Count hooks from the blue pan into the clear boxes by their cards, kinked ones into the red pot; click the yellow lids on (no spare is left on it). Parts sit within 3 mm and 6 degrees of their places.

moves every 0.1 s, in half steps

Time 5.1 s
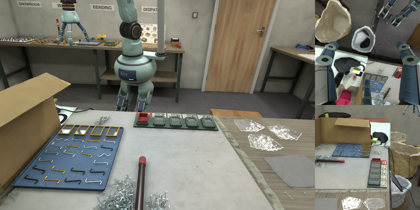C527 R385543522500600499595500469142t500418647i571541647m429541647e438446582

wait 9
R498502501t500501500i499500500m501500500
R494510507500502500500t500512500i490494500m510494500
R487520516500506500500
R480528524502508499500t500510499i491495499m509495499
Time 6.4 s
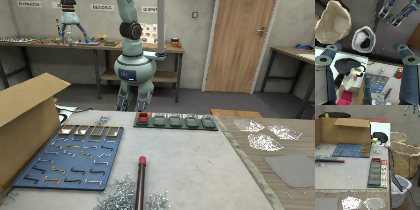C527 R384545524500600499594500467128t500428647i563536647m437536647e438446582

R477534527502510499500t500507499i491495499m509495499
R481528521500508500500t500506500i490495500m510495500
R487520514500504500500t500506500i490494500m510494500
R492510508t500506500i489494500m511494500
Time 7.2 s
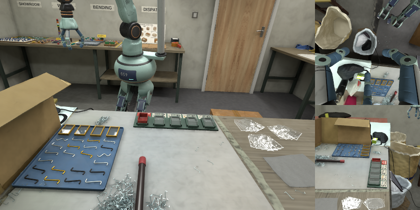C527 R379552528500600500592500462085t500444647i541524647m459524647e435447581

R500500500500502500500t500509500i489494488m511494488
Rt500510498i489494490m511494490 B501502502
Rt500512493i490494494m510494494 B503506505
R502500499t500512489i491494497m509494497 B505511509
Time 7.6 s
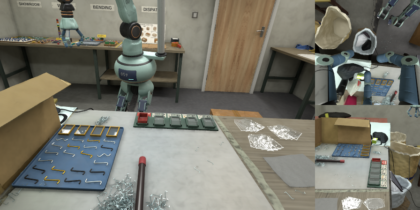C527 R380552528500600500592500461056t500456645i527516634m473516634e436447580

Rt500512489i491494499m509494499 B508517513
Rt500510492i495497499m505497499 B510522516
Rt500508497i495498500m505498500 B512526519
Rt500506499i496498500m504498500 B514529522
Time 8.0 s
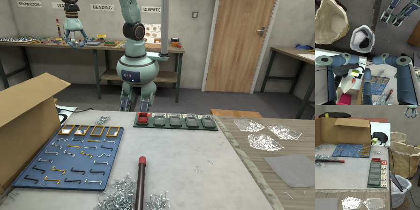C527 R392552517500600500594500466031t500472633i518510633m482510633e444447572

Rt500505500 B515532525
Rt500505500 B516534527
Rt500507500 B516536528
B516537529
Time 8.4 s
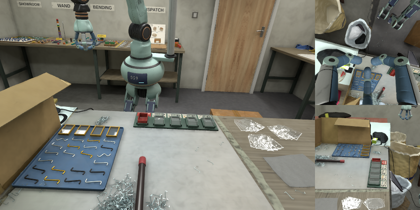C527 R408552504500600500596500472022t500477633i515509633m485509633e459447561

Rt500501499i499499499m501499499 B516537529
Rt500504497i493496496m507496496 B516536528
Rt500501499i498499499m502499499 B516534526
Rt500505498i494496496m506496496 B515532525
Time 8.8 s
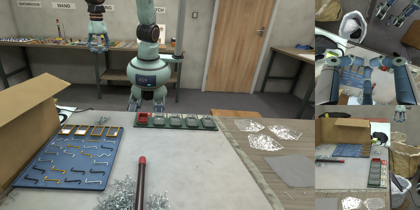C527 R432552488500600500598500482012t500483631i511506631m489506631e475447551

Rt500500502i503502502m497502502 B514529523
B511525520
B509521516
B508517513
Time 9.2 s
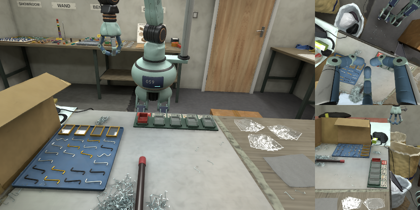C527 R447552479500600500599500488015t500483633i513508632m487508632e488447544

B506512510
B503507506
Ri501500500m499500500 B503502501
B510500500
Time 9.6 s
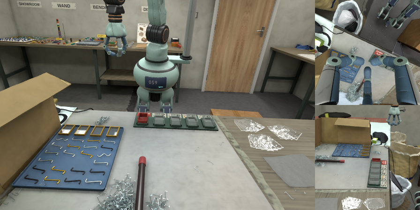C527 R454552475500600500600500490017t500483633i514508632m486508632e492447542

B522499500
B536500500
B547500500
B556500500
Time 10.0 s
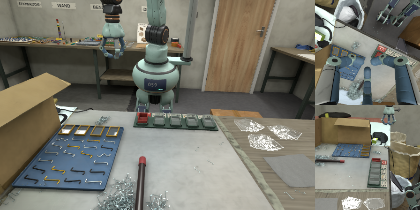C527 R454552462500600500599500490018t500483633i515508632m485508632e491447528

B560500500
B561500500
B561500500
B557500499
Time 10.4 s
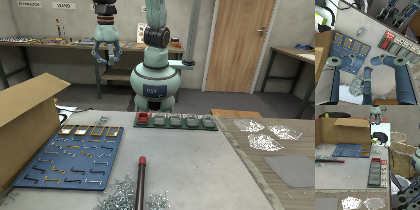C527 R453552434500600500599500490018t500483633i515508632m485508632e491447501

B550500499
B540500500
B529500500
B516500500
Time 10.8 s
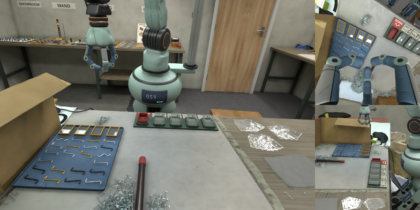C527 R453552415500600500599500490018t500483633i515508632m485508632e491447482

hold
hold
hold
hold
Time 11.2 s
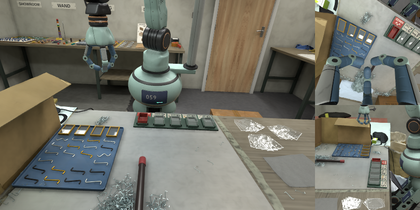C527 R453552415500600500599500490018t500483633i515508632m485508632e491447481

hold
hold
hold
hold
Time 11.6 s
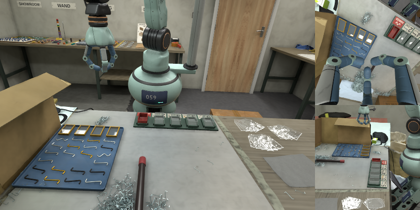C527 R453552415500600500599500490018t500483633i515508632m485508632e491447481

R500510500e500508500
R501524502e500524500
R501538502e500540500
R501546502e499546498
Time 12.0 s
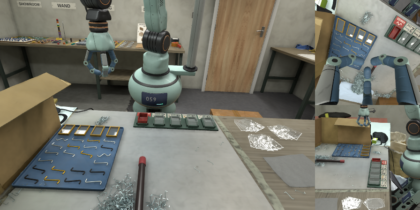C527 R453557415500600500599500490018t500483633i515508632m485508632e491452481

R500548500e498544496
R499542498e499542498
R499538498e502540499
R500536500e502540499
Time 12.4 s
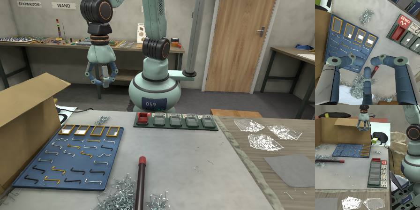C527 R453567415500600500599500490018t500483633i515508632m485508632e491461481

R500540500e502540499
R499538498e502540499
R499526498e503536503
R500512500
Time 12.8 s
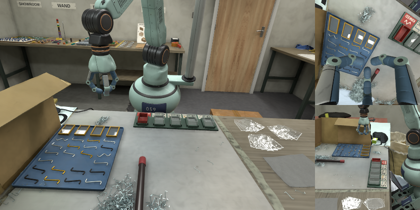C527 R453574415500600500599500490018t500483633i515508632m485508632e491470481

hold
hold
hold
hold
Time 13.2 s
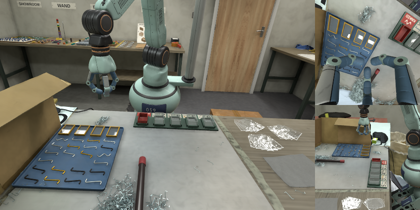C527 R453575415500600500599500490018t500483633i515508632m485508632e491470481

R496516491500504500500
R491538478500508500500
R482562464500512500500
R476580454500516500500
